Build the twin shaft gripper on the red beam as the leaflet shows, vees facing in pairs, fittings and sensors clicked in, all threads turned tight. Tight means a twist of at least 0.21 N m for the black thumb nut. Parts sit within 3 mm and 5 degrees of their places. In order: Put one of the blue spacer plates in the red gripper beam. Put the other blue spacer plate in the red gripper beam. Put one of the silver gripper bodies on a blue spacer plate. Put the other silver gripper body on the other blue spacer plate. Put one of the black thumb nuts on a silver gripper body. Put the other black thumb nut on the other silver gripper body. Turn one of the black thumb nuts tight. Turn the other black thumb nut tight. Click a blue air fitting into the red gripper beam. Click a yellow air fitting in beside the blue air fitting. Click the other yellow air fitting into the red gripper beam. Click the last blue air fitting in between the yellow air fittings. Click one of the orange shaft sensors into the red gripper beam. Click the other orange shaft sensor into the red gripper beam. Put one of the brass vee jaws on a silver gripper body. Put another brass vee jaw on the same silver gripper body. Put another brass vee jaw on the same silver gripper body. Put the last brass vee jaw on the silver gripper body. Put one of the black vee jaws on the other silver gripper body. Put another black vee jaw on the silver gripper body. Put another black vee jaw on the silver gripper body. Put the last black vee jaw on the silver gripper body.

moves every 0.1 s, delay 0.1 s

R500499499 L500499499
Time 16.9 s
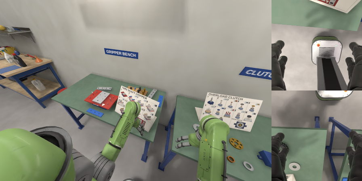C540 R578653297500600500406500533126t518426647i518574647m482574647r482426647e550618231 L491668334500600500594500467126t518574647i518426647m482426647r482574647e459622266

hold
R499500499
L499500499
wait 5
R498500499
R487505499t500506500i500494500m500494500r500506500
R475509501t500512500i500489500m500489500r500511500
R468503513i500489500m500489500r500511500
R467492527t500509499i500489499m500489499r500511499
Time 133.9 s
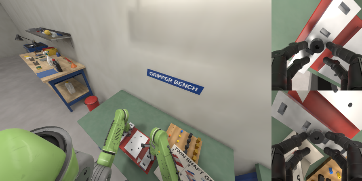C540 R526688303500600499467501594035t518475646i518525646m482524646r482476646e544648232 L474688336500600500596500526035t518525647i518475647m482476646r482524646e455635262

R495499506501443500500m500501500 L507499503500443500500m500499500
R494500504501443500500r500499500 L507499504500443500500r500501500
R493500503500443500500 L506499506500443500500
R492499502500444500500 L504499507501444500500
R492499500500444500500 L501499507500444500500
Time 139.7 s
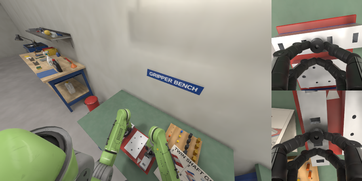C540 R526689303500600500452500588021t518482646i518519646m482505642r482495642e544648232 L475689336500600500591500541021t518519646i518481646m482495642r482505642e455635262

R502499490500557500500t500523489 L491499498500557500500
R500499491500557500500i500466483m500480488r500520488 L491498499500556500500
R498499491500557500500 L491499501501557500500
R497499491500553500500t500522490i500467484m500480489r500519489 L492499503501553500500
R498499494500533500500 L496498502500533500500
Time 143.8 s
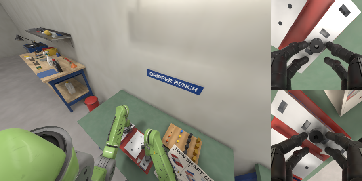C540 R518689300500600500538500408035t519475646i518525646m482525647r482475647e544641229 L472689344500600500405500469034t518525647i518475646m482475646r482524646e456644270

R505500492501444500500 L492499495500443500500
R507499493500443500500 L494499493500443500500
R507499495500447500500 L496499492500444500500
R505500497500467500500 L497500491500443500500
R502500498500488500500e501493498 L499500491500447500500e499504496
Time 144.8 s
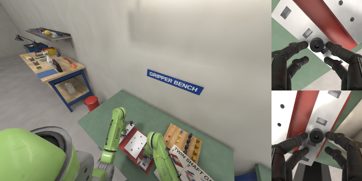C540 R521689297500600500597500476035t519475646i518525646m482525647r482475647e545637225 L468689339500600500511500401034t518525647i518475646m482475646r482524646e455648267

R500500499500501500500t500504500i500495500m500495500r500506500 Lt500494499i500504500m500504500r500496500
Rt500504500m500495500
Rt500504500i500495500m500495500r500506500 Lt500496500i500504500m500504500r500496500
Rt500504500i500495500m500495500r500506500 Lt500501500i500504500m500504500r500496500
Rt500504500i500495500m500495500r500506500 Li500504500m500504500r500496500
Rt500499500i500501500m500495500r500506500 Li500499500m500504500r500496500
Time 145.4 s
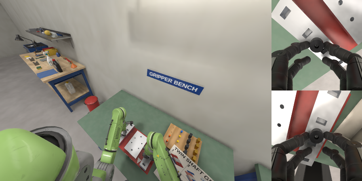C540 R521689297500600500597500475025t519480647i518520647m482518647r482483647e545637225 L468689339500600500510500401025t518521646i518479646m482481646r482519646e455648267

R500499499500501500500i500501500m500495500r500506500 L500499499500501500500m500504500r500496500
Rm500495500r500506500 Lm500504500r500496500
Rm500494500r500506500 Lt500501500m500504500r500496500
Rm500494500r500506500 Lm500504500r500496500
Rm500494500r500505500 Lm500504500r500496500
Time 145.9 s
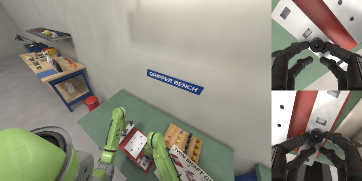C540 R521689297500600500597500474027t519478647i518521647m482510647r482493647e545637225 L468689339500600500509500400028t518522646i518478646m482487646r482513646e455648267

R500500499500504500500m500494500 L500500500500504500500m500504500r500496500
R497500500500523500500t500512496i500482494m500484492r500516491 L501500503500523500500m500505500r500496500
R494499502500543500500t500524490i500466484m500470480r500531479 L501499506500544500500m500505500r500496500
R493499505500553500500t500532483i500457473m500460468r500541466 L502499507500553500500m500505500r500496500
R494499506500555500500t500530484i500458474m500462470r500540469 L503500506500555500500m500504500r500496500
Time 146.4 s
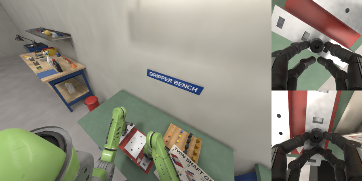C540 R519689298500600500577500436022t518481646i518518646m482506646r482496646e544639227 L469689341500600500466500406029t518522646i518478646m482492647r482508646e456647269

R496499507501555500500t500530484i500458474m500462470 L506499505501555500500t500494498i500509497m500508496r500492496
R498499507501555500500m500462471 L507499504501555500500t500482493i500526489m500524485r500476486
R500498507500555500500t500529485 L507499502500555500500t500472487i500539479m500537473r500464474
R501499507500554500500 L508499501500555500500t500472486i500541476m500538470r500462471
R503499507500555499500 L509499499500555500500m500538471
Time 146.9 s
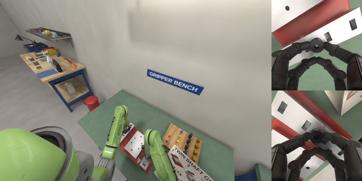C540 R518689302499600500484500401021t518482646i518518646m482505646r482496646e543642231 L472689344500600500402500481021t518518645i518481645m482496645r482505645e457644271

R505498506500555500500 L508499497500555500500
R506499505500555500500 L507499495500555500500
R506499503500550500500 L507499494501555500500
R504498501500531499500 L506499493500554500500
R502498499500511499500 L504498492500551500500
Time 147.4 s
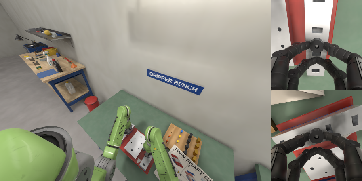C540 R520689305500600500409500459021t518482646i518518646m482505646r482496646e542644233 L476689342500600500442500581020t518518645i518482645m482496645r482505645e457642269

L502499494500532500500
L501499497500511500500
hold
hold
R502499499500514500500 L500498496500514500500
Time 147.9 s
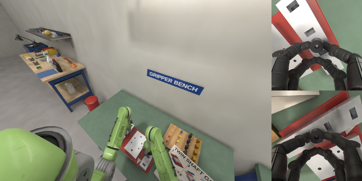C540 R521689305500600500408500461021t518482646i518518646m482505646r482496646e543644233 L477689341500600500467500594020t518518645i518482645m482496645r482505645e457641268

R504499500500529500500 L501498494500529500500
R505498499500535500500 L500499493500535500500
R505498498500532500500 L500499494500532500500
R503499498500520500500 L500498496500520500500
Le500495498
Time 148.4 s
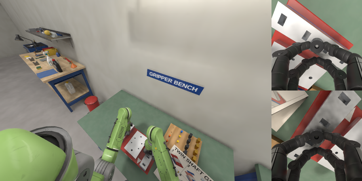C540 R523689306500600500400500509021t518482646i518518646m482505646r482496646e543646233 L477689339500600500516500599020t518518645i518482645m482496645r482505645e456640266

R500498499500501500500
hold
R500498498500502500500 L499499498500502500500
R502498498500511500500 L499499497500511500500
R503499498500520500500 L499499495501520500500
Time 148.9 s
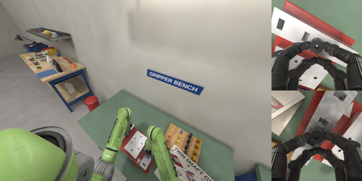C540 R523689306500600500402500519021t518482646i518518646m482505646r482496646e543646233 L477689338500600499525501597020t518518645i518482645m482496645r482505645e456639265

R503498497500524500500 L498498495501525500500
R503498497500524500500 L498498495500524500500
R502499498499515500500 L499499497500514500500
L499499498500505500500
R500498498500501500500
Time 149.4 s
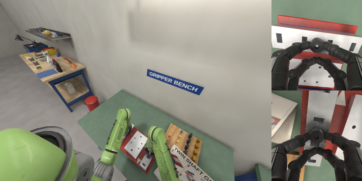C540 R524690305500600500412500548021t518482646i518518646m482505646r482496646e543647233 L477689337501600500554500584020t518518645i518482645m482496645r482505645e456638264

Ri499457473
hold
R500498498500503500500i499457473 L500498498500502501500
R501498497500513500500i499457473 L499498497500511501500
R503498497500522500500t501529485i499457473 L498499496500520500500
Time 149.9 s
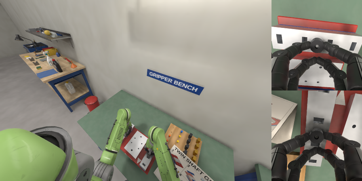C540 R525689305500600500416500555021t518482646i518518646m482505646r482496646e543647232 L476689337500600500560501580020t518518645i518482645m482496645r482505645e456638263

R502498497500517500500i499457473 L497498496500524500500
Ri499457473 L497498496501524500500
Ri498457473 L498499497501515500500
Ri498457473 L499498498500505500500
Ri498457473
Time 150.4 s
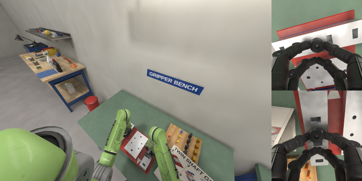C540 R525689305500600500425500567021t518482646i518518646m482505646r482496646e543647232 L475689336500600500582500558020t519518645i518482645m482496645r482505645e455637262

Ri498457473
R499499498500502500500i498457473 L499498499500503500500
R500499497500513500500i498457473 L498499498500515500500
R502498495499522500500i498458473 L496499497501527500500
R502498497500517500500i498458473 L495498497501534500500
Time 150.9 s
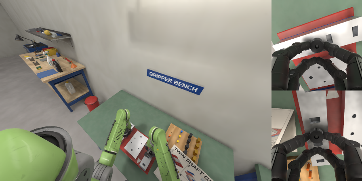C540 R526689304500600500438500578020t518482645i518519646m482505646r482496646e543647232 L475689336500600500592500539020t519518645i518482645m482496645r482505645e455636262

R501499499i498457473 L495498497500533500500
R501499499500501500500i498457473e500501501 L496499498500520500500e499493499
Ri498458473e500502503
Ri498457473
Ri498457473 L500498499500501501500
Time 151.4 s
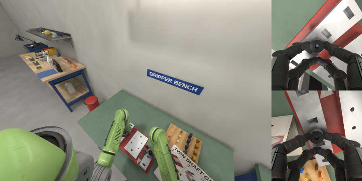C540 R526689304500600500442500581020t518482645i518518646m482505646r482496646e544648232 L473689335501600500600500510020t519518645i518482645m482496645r482505645e455634261

Ri498457473
Ri498457473
R501499499500503500500i498457473 L499499499501502500500
R501499497500513500500i498457473 L498499499501513500500
R502499496500522500500i498457473 L496498499500523500500t499472486i501539477
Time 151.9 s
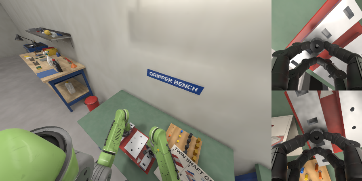C540 R526689304501600500449500586020t518482646i518518646m482505646r482496646e544648232 L473689335500600500600500502020t519518645i518482645m482496645r482505645e455634261

R502499497500517500500i497457473 L497498499500517500500i501540477
Ri497457473 L499499499501507500500i501540477
R500499499500502500500i497458473 Li501539477
Ri497458473 Li502539477
Ri497458473 Li502539477
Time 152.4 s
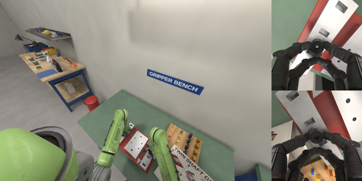C540 R526689303500600500462500592020t518482646i518518646m482505646r482496646e544648231 L472689336500600500599500486020t519518645i518482645m482496645r482505645e454633260

R500499498500503500500i497458473 Li502539477
R501499497500513500500i497458473 Li502539477
R501499495500523500500i497458473 Li502539477
R501498496500518500500i497458473 Li502539477
Ri497458474 Li502539477
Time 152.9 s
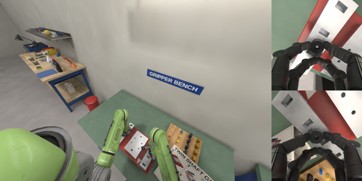C540 R527689302500600499482501598020t517482646i518518646m482505646r482496646e544649230 L472689336500600500599500486020t519518645i518482645m482496645r482505645e454633260

Ri497458474 Li502539477
Ri496458474 Li502539477
Ri496458474 Li502539477
Ri496458473 Li503539477
Ri496458473 Li503539477
R500498498i496458473 Li503539477
Ri496458474 Li503539477
Ri496458474 Li503539477
Ri496458473 Li503539477
Ri496458473 Li503539477
R500498497500508500500i495458473 Lt498472485i503539477
R500498495501520500500t502528485i495458473 Li503539477
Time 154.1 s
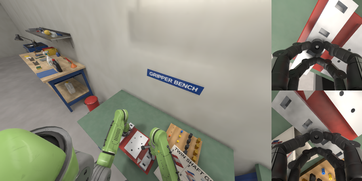C540 R527689302501600499484501599020t517482646i518518646m482505646r482496646e544649230 L472689335500600500599500486020t519518645i518482645m482496645r482505645e454633260

R500498495501522500500i495458473 Li503539477
R500498497500513501500i495458473 Li504539478
Ri495458473 Li504539478
Ri495458473 Li504539478
Ri495458473 Li504539477
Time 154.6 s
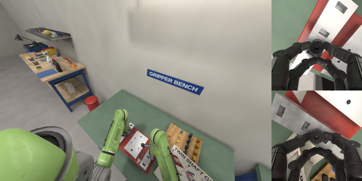C540 R527689301500600500505500600021t517482646i518518646m482505646r482496646e544649229 L472689336500600501599500486020t518518645i518483645m482496645r482505645e454633260

Ri495458473 L500499498i504539477
R500498498i494458473 Li504539477
Ri494458473 Li504538477
Ri494458473 Lt500472485i504538477
Ri494458473 L500499498i503538477
Ri494458473 Li503538477
Rr500539469 Lm500537472r500463472
Rm500463471r500538469 Lm500536472r500464472
Rm500464471r500537469 Lr500465472
Rm500465471 Lm500535472
Rr500536470 Lm500534471r500466472
Rm500466471r500535470 Lr500467472
Rt502523489i500463480m500472479r500528478 Lt500477489i500532483m500527479r500474479
R500498498500502500500t501509497i500485495m500492494r500508494 L500499497t500491497i500513496m500508495r500492495
